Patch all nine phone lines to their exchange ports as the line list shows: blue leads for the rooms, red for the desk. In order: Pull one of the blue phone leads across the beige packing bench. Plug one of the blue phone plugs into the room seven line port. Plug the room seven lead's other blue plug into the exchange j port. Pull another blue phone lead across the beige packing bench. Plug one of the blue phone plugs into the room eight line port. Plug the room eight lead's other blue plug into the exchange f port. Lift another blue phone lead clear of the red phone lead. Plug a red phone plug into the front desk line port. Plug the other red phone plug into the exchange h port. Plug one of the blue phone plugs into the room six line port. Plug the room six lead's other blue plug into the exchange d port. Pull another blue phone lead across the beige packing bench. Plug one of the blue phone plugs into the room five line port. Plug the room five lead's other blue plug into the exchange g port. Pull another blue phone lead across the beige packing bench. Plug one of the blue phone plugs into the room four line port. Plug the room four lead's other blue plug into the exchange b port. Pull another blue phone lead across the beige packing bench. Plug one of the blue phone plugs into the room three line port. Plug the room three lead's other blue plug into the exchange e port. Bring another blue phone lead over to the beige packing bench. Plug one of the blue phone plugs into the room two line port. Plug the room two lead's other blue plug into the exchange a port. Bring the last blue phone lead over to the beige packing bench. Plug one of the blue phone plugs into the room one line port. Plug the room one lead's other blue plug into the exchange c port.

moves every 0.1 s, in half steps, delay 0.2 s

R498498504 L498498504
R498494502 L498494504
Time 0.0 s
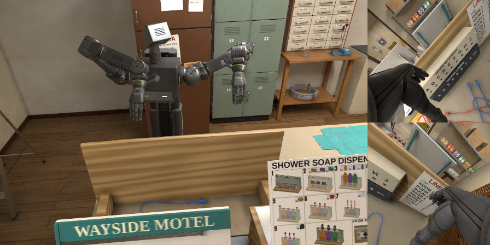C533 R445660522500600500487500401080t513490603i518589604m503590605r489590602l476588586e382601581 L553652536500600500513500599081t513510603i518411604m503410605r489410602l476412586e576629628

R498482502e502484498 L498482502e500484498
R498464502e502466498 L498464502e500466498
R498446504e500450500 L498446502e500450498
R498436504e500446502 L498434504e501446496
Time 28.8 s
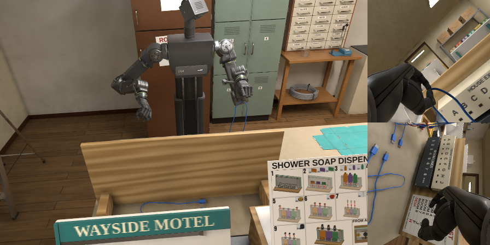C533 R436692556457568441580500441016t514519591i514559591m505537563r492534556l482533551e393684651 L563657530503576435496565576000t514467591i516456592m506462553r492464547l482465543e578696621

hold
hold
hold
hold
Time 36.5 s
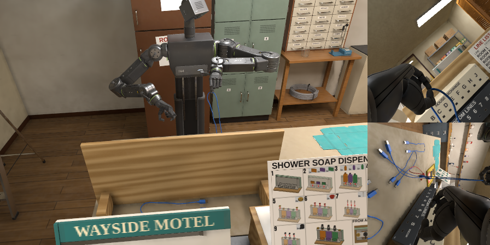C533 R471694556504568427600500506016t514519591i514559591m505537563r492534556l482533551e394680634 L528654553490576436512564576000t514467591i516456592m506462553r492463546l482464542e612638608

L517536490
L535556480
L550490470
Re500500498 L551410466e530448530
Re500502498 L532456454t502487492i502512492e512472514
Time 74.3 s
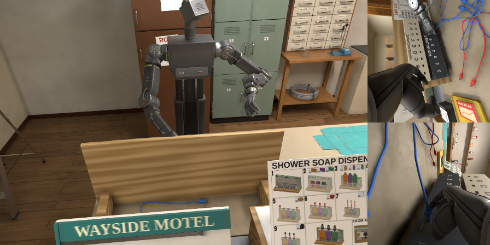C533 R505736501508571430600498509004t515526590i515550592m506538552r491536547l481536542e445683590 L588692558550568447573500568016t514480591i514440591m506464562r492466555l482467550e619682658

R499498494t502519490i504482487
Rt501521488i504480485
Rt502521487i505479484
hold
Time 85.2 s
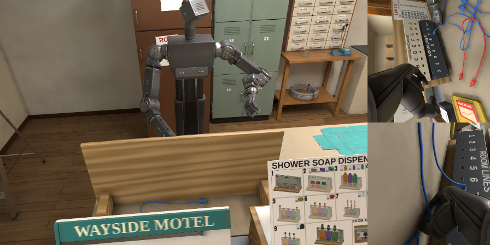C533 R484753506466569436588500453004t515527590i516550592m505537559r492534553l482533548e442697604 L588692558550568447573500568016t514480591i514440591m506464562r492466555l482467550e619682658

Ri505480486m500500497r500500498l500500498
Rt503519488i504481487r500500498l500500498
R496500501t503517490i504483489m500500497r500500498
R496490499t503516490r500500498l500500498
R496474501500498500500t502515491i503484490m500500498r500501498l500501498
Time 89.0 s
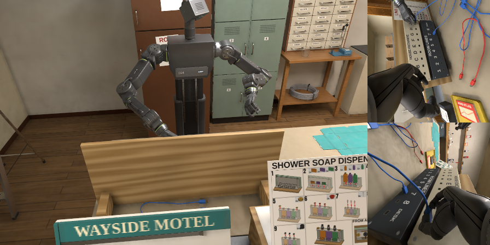C533 R482705500508572431600497508004t517527590i516550592m505538552r491537547l481535542e416666589 L588692558550568447573500568016t514480591i514440591m506464562r492466555l482467550e619682658

hold
hold
hold
Rt501522486i505480486
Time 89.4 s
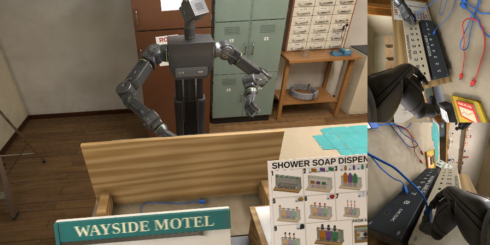C533 R482705500508572431600497508004t516527591i515550592m505538552r491537547l481535542e416666589 L588692558550568447573500568016t514480591i514440591m506464562r492466555l482467550e619682658

hold
hold
hold
R498498504
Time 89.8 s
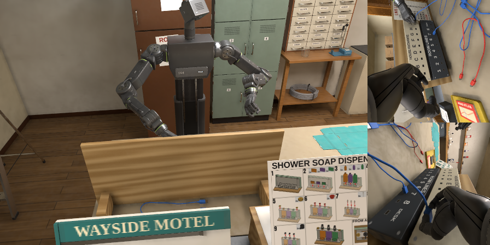C533 R482705500508572431600497508004t516527591i515549592m505538552r491537547l481535542e416666589 L588692558550568447573500568016t514480591i514440591m506464562r492466555l482467550e619682658

R497498508
R497498512t500520487i504482487
R498498516t500516490i503486491
Rt499511494i502490495m500501499r500500499
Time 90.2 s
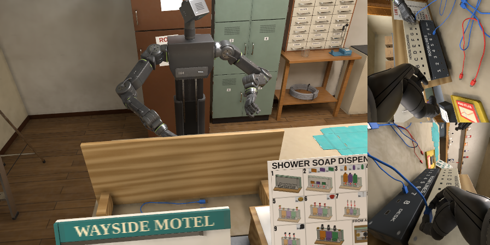C533 R482705501508572431600497508004t515527591i515549592m505538552r491537547l481535542e415666589 L588692558550568447573500568016t514480591i514440591m506464562r492466555l482467550e619682658

Rt500510494
hold
Rm500499501
hold
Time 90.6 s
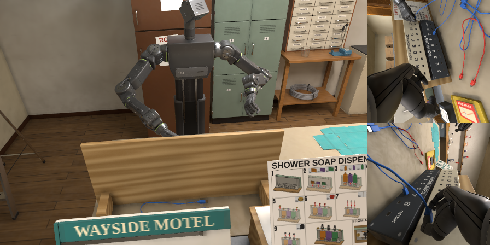C533 R482705502508572431600497508005t513527590i515550592m505539552r491536546l481535542e414666590 L588692558550568447573500568016t514480591i514440591m506464562r492466555l482467550e619682658

hold
R498498502504504497500
R498498500507506493500
R498498498509508489500
R501500496509506489500
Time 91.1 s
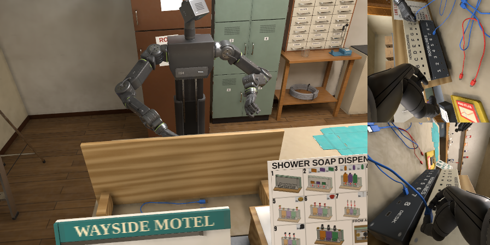C533 R481705502508573432600496507004t513527590i515550592m505538553r491536546l481535542e414666590 L588692558550568447573500568016t514480591i514440591m506464562r492466555l482467550e619682658

R501500496507504491500
R501498496
R499498496
R499498494
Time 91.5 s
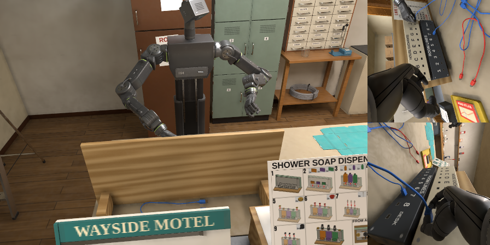C533 R482705501510576436599490503004t513527590i515550592m505538553r491536546l481535542e416666590 L588692558550568447573500568016t514480591i514440591m506464562r492466555l482467550e619682658

R501498494
R499498494
R499498492
R499498492t502513494i502488493r500500501
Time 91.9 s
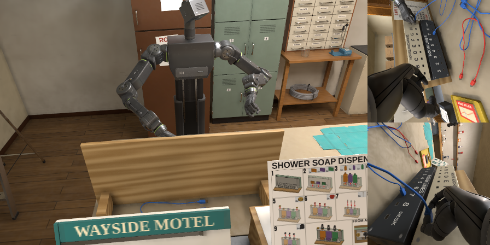C533 R482705500510576436599489503004t513527590i515550592m505538553r491536546l481535542e417667589 L588692558550568447573500568016t514480591i514440591m506464562r492466555l482467550e619682658

R499498490t503515492i503486491
R500500488t503517491i503484489
Rt503519490i504482488
Rt503521488i505481486
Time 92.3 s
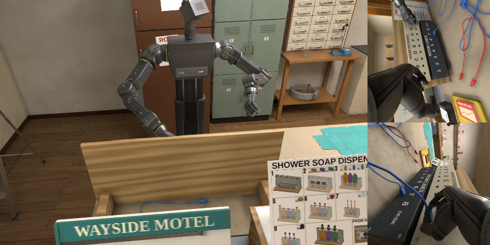C533 R482705499510576436599489503004t514527590i515550592m505538553r491536547l481535542e418667588 L588692558550568447573500568016t514480591i514440591m506464562r492466555l482467550e619682658

R498500502t503522487i505480485
hold
hold
hold
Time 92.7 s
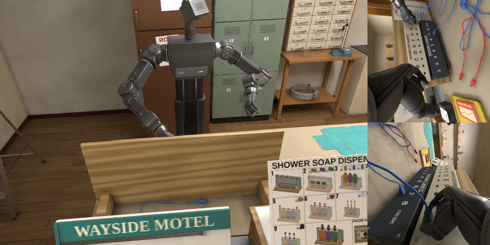C533 R482705499510576436599489503004t515527590i515550592m505538553r491536547l481535542e418667588 L588692558550568447573500568016t514480591i514440591m506464562r492466555l482467550e619682658

hold
hold
R496498501t501513494i502488493
Rt500501500i500499500
Rt500499500i500501500
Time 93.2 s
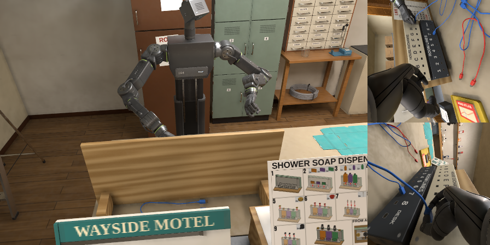C533 R482705499510576436599489503004t515527590i515550592m505538553r491536547l481535542e418667588 L588692558550568447573500568016t514480591i514440591m506464562r492466555l482467550e619682658

Rt500498500i500502500
Rt500497500i500502500
Rt500497500i500502500
Rt500498500i500502500
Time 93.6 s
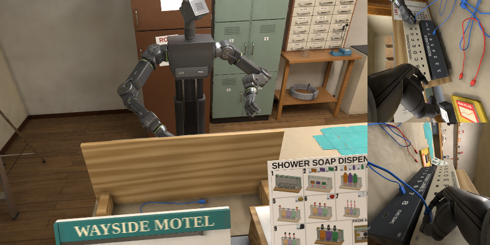C533 R482705499510576436599489503007t514525590i515552592m505538553r491536547l481535542e418667588 L588692558550568447573500568016t514480591i514440591m506464562r492466555l482467550e619682658

Rt500501500
R499500508i499502499m500499504r500498502l500499503
R498500514m500499506r500499502l500499502
R497502522i500501499m500499506r500498505l501498505
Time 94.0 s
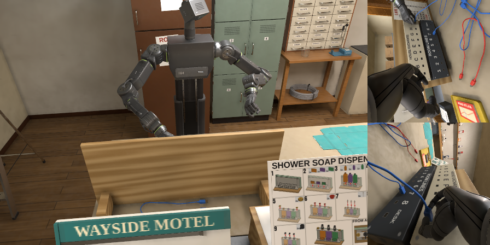C533 R482705499510576436599489503009t514523590i515554592m505537553r491536547l481535542e418667588 L588692558550568447573500568016t514480591i514440591m506464562r492466555l482467550e619682658

R496502528m500500505r500500504l500499502
R496504528m500500504r500499503l501498503
R496502520r500500502l501499502
R499500510500500500500l501499502
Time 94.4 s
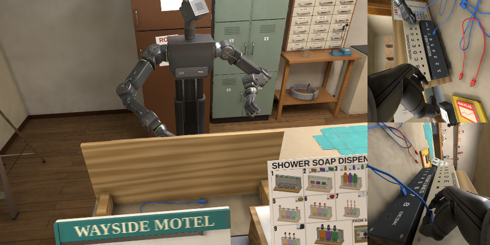C533 R481705502510576436599489503008t514524590i515555591m505536560r491534552l482533547e414667591 L588692558550568447573500568016t514480591i514440591m506464562r492466555l482467550e619682658

Rr500500502
Rt500504500i500495500m500500501r500500502l500501502
hold
Rt500504500
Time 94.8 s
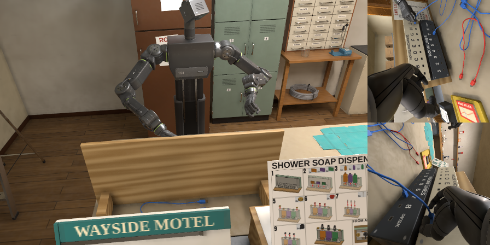C533 R481706503510576436599489503008t514525590i515555591m505536562r491534554l482532549e414667591 L588692558550568447573500568016t514480591i514440591m506464562r492466555l482467550e619682658

Ri500496500
hold
Rt500501500
Rt500498500
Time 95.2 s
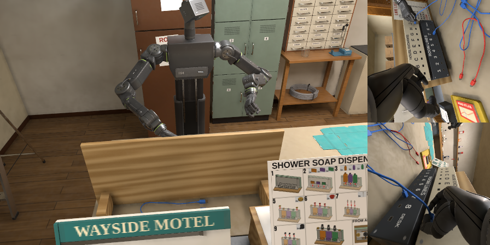C533 R481706503510576436599489503001t514529590i515549592m505536562r491534555l482533550e414667591 L588692558550568447573500568016t514480591i514440591m506464562r492466555l482467550e619682658

Rt501503498i501496498m500500499l500500499
Rt500501500i500499500m500501500l501500500
Rt500503499i500498499
R498498500t500507497i501494497m500500498r500500498l500500498
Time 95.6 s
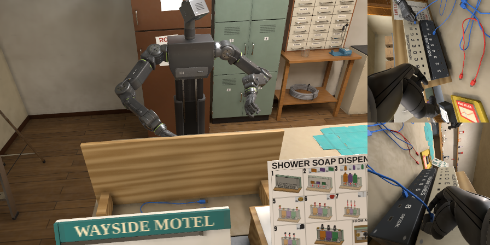C533 R481706503510576436599489503000t515530590i516547591m506536562r491534555l482533550e414667591 L588692558550568447573500568016t514480591i514440591m506464562r492466555l482467550e619682658

R499498494t500499500i500500501m499500500r500499500l500499500
R500498488t500501500i500498500
R500498482t500501500i500498500m500500498r500500498l500500499
R501500478t500503500l501500498
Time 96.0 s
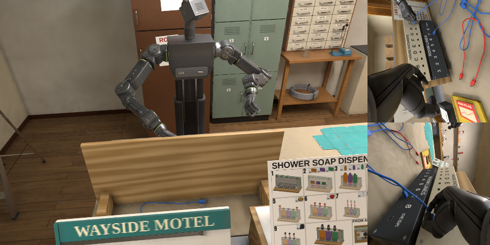C533 R481706503510576436599489503000t515531589i516545591m505537561r491534555l482533549e414667591 L588692558550568447573500568016t514480591i514440591m506464562r492466555l482467550e619682658

R501500478
R499498480m500500497r500500498l501500498
Rt499504499i500498500r500500498
hold
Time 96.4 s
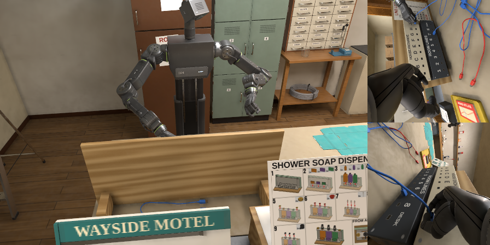C533 R482705501510576436599489503000t516531590i516545590m505537559r492534552l483532548e417667589 L588692559550568447573500568016t514480591i514440591m506464562r492466555l482467550e619682658

Rt499503499m500500498r500501498l500501499
hold
hold
R494500497i500499500 L496506501502506500500
R496498503t499499500i500503501m500500502r500500502l500500501 L494514503506514501500
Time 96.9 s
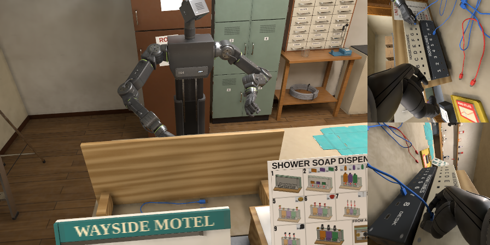C533 R482706500510576436599489503000t516531590i516545590m505537556r492535550l482533546e418667589 L588692558550568447573500568016t514480591i514440591m506464562r492466555l482467550e619682658

R495492509t499495501i499508502m500500504l500499502 L489528509510528499500
R496484518t499493501i499509502r500499505l500498503 L484540514516542500500
R489468539i498508501m500500505 L480548518520552501500
R478458562500500502500i499504500l500500501 L477552519522558503500
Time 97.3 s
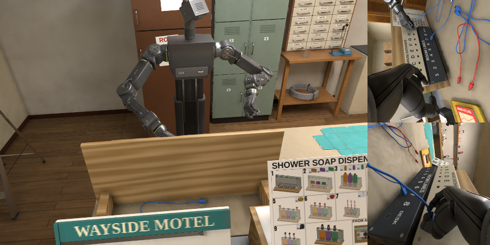C533 R481705501510576436599489503004t515527591i515552592m505537559r492534552l482532548e416667590 L586697559542571444582497557016t514480591i514440591m506464562r492466555l482467550e622677659

R451466585496502503500l500501501 L479554520522560503500e533436476
R423482601493504505500t500497500i500502500e399470578 L479556520522560503500
R401498610493504507500t499495500i499504500 L480556518522560501500
R395504614493504507500l500500501 L478556517522560501500
